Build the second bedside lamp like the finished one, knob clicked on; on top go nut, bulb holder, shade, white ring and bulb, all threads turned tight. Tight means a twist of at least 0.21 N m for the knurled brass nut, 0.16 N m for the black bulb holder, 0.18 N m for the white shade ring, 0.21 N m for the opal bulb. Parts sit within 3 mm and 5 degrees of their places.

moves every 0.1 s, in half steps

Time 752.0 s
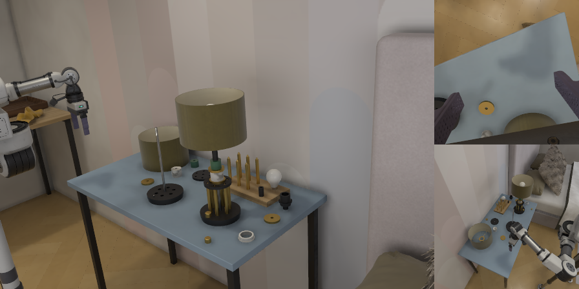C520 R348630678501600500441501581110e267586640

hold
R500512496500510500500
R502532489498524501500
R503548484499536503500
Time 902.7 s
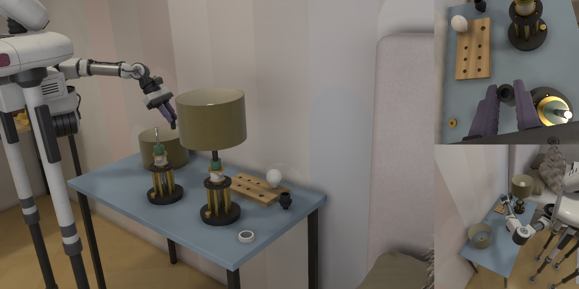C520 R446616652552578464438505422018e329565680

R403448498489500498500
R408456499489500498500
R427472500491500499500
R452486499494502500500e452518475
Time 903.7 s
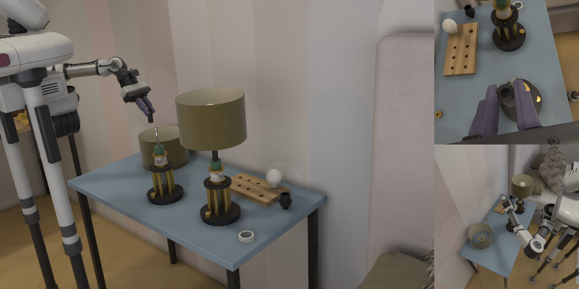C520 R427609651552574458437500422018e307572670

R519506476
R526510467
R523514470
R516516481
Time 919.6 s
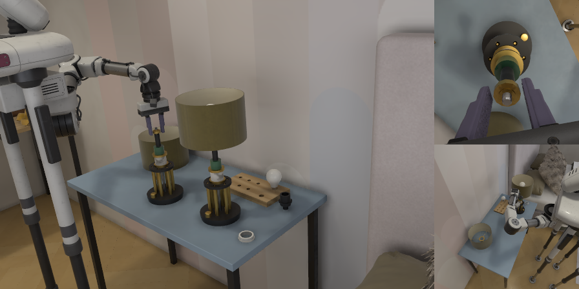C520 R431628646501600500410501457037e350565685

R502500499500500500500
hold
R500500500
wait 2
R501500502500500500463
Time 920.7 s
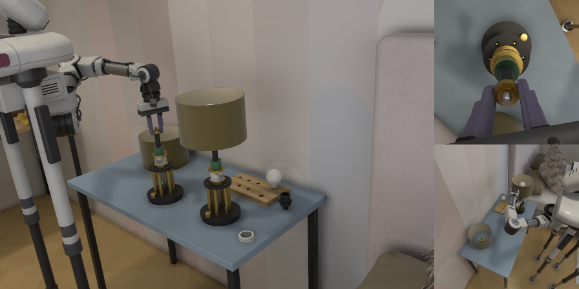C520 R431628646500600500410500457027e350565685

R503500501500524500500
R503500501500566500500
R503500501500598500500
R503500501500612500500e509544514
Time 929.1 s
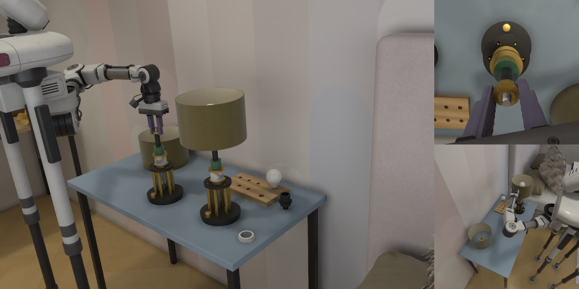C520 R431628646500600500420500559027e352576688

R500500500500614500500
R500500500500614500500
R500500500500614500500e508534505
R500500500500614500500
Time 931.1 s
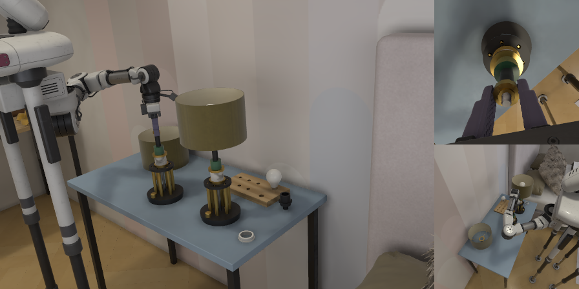C520 R431629646500600500511500401027e353585690

R503498501500606500500
R503498501502570499500
hold
hold
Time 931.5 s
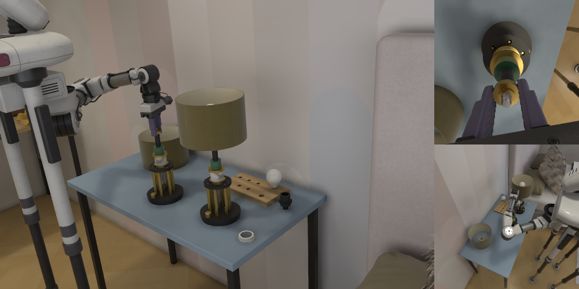C520 R431629646500600500461500408027e355590690

hold
R503498501500500500510
hold
hold
hold
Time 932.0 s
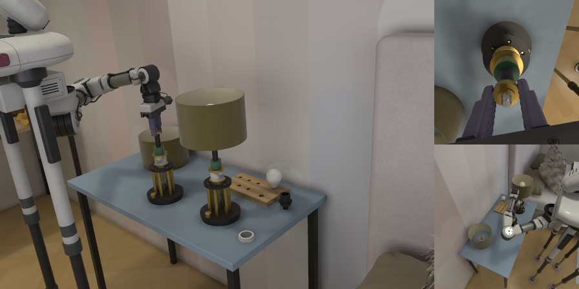C520 R431629646500600499460500408027e355590690

hold
hold
R499502498500476500500
R500502500500434500500e493478498
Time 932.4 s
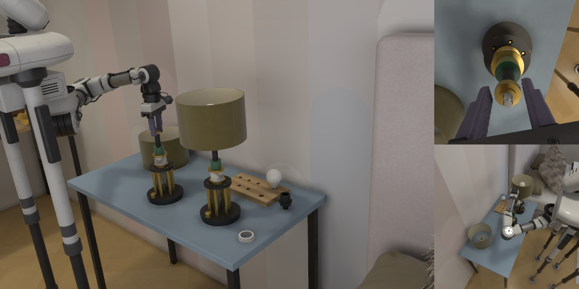C520 R431628646500600500465500406037e355589690

R500500500500402500500
R500498500500388500500e490460495
R499500498500388500500
R498500501500388500500e489462493
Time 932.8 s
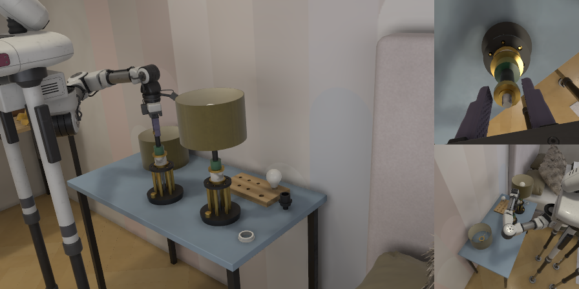C520 R432629646500600500536500407037e353582690

R498500501500388500500
R500500500500386500500e490456491
R500500500500386500500
R501500502502388499500e492460490
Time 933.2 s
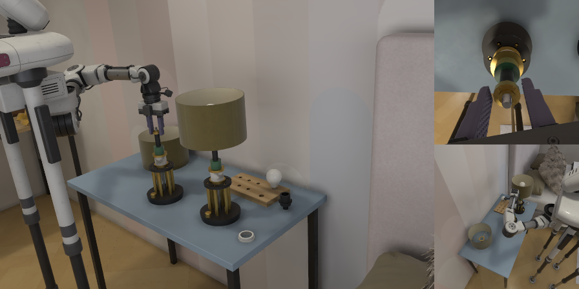C520 R431629646500600500592500460037e351575688

R500500500500388500500e492462490
R500500500500388500500e492452486
R500500500500386500500
R500500500500386500500e497490497
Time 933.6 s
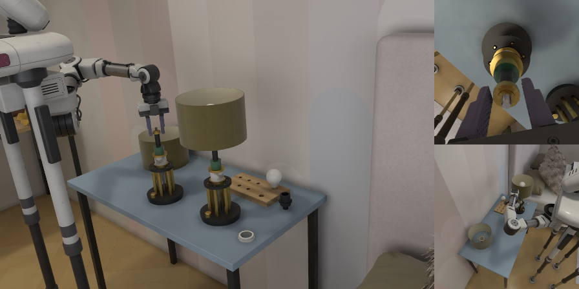C520 R431629646500600500593500536037e350566685

R500500500500388500500
R500500500500388500500e500510504
R500500500500388500500
R500500500500388500500e498500501
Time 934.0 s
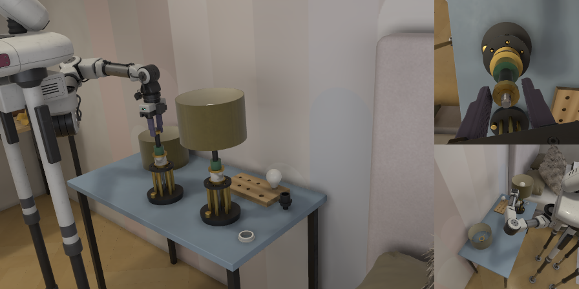C520 R431629646500600500541500591037e350566686

R500500500500388500500e500502500
R500500500500386500500
R500500500500386500500e501510504
R500498500500388500500
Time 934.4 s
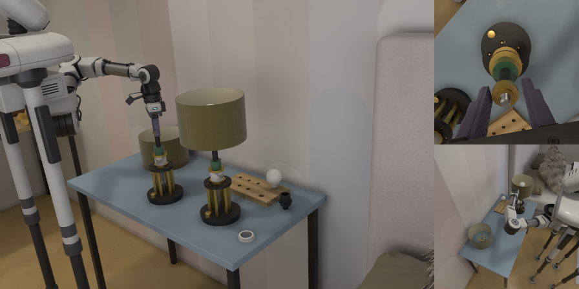C520 R431628646500600500464500593037e350566685

R500500500500388500500e500498500
R498500501500388500500e499492496
R500500500500386500500e501506502
R500500500500388500500e501512504
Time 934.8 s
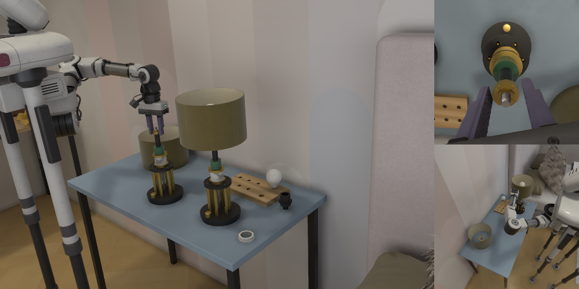C520 R431628646500600500409500541037e350566685

R500500500500388500500
R500500500500388500500e499496498
R500500500500410500500e500502500
R500500500500452500500
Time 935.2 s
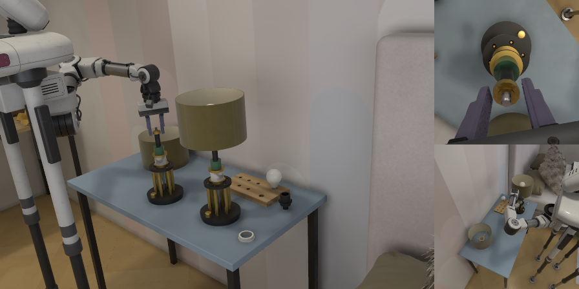C520 R431628646500600500405500469037e350566685

hold
R500500500
R500500500500500500463
hold
R500500500
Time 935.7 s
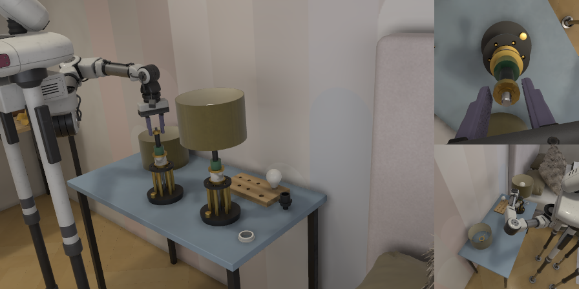C520 R431628646500600500407500462037e350566685

hold
hold
hold
R500500500500524500500
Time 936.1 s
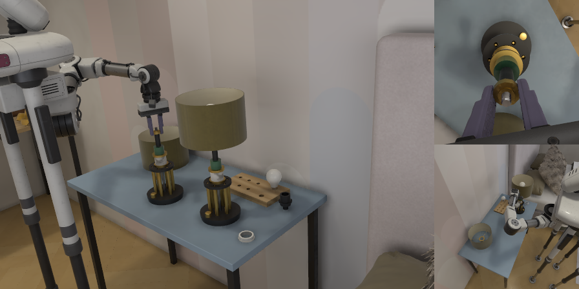C520 R431628646500600500407500463027e350566685

R500500500500566500500
R500500500500598500500
R500500500500610500500e507542512
R500500500500612500500
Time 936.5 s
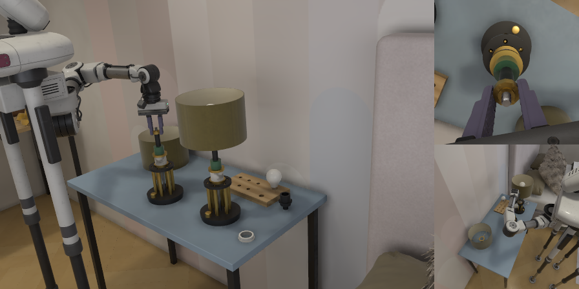C520 R431629646500600500402500519027e351573688

R500500500500614500500
R500500500500614500500e507536508
R500500500500612500500
R500500500500612500500
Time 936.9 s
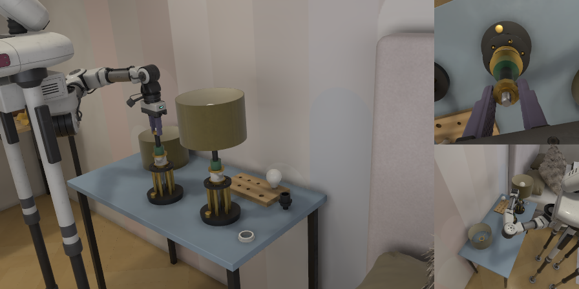C520 R432629646500600500444500583027e353581689

R500500500500612500500e508536505
R498500501500612500500e500504500
R498500501500612500500e497488497
R498500501500614500500
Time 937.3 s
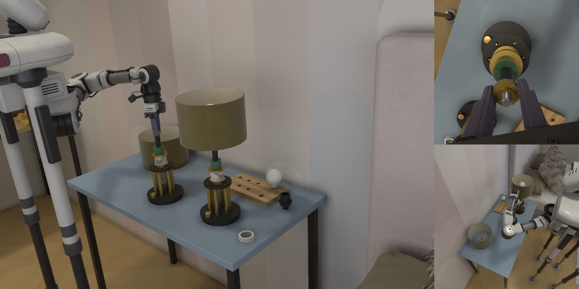C520 R432629646501600500519500598027e353584690

R498500501500614500500e497496499
R499500503500612500500e497492499
R499500503500612500500
R499500503501612502500e503506501
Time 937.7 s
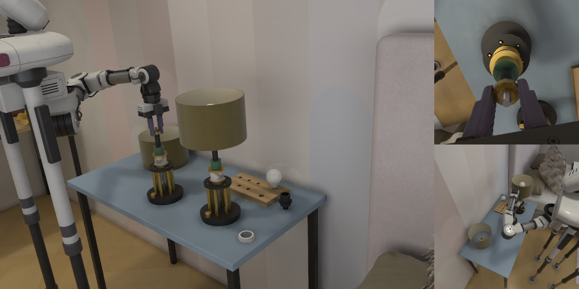C520 R431629646501600500583500556027e354585690

R499500503501612502500e497488499
R499500503500612500500
R500500504500612500500e500504500
R501500504500614500500e497488499
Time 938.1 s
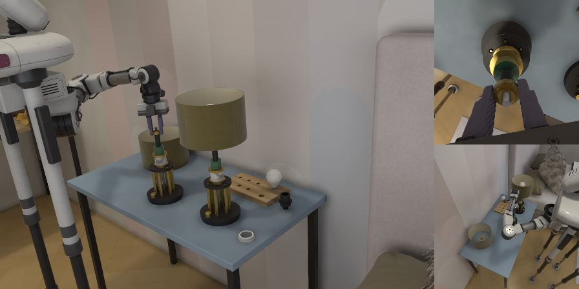C520 R431629646500600499598500481027e354586690

R501500504502612499500
R501500504502612499500e503512501
R501500504502612499500e499494498
R501500504502612499500e497492499
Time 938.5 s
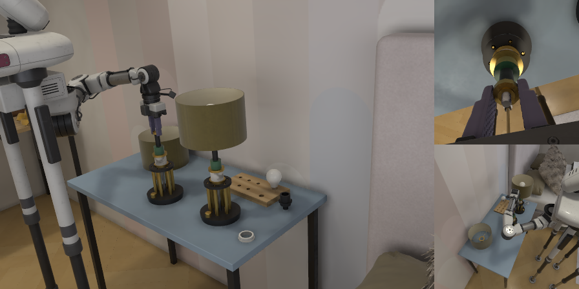C520 R431629646500600500556499417027e354585690

R503500503502612499500e503506501
R503500503500612500500
R503500501500614500500e510528503
R503500501502590499500
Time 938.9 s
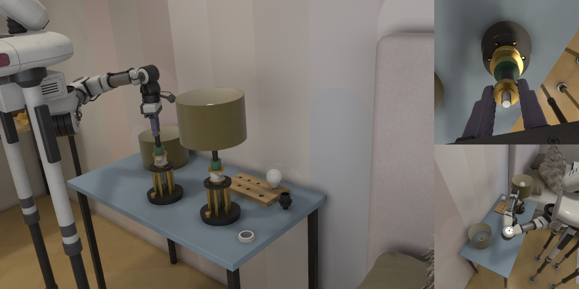C520 R431629646500600500482500402027e354589690

R503500501500548500500
hold
hold
hold
R503500501500500500510
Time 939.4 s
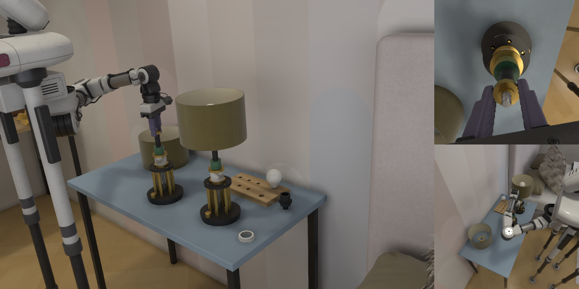C520 R431629646500600500461500408027e355591690

hold
hold
R502500499
R501500497500476500500
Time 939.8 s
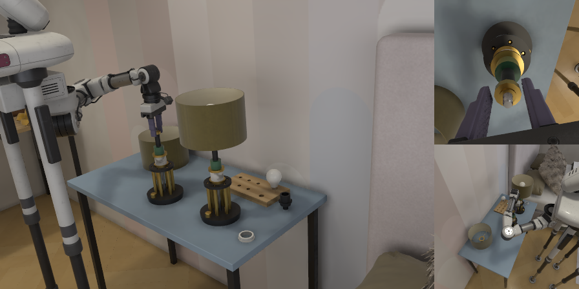C520 R431629646500600500461500408037e355591690

R500500500500434500500
R500500500500400500500e490468497
R500500500500388500500
R500500500502388499500e490460495
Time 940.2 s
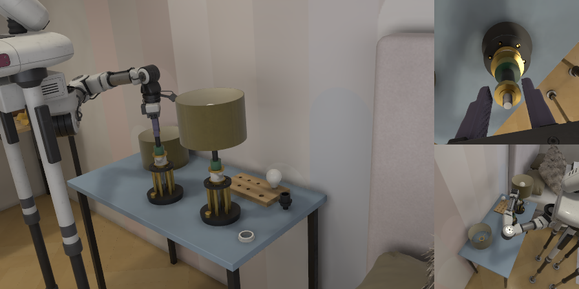C520 R432629646500600500518500402037e354586690

R498500501500388500500
R498500501500386500500e489462493
R500500500500386500500
R500500500500388500500e493460492
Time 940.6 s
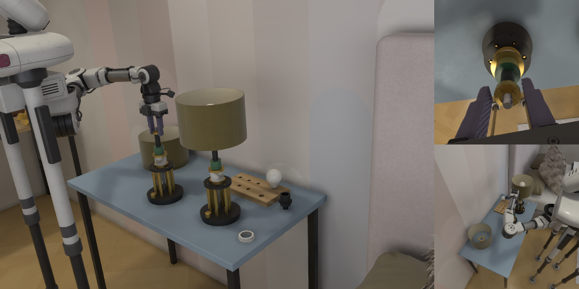C520 R431629646500600500582500443037e352578689

R500500500499388498500
R500500500500388500500e490458491
R500500500500388500500
R500500500500386500500e492454486
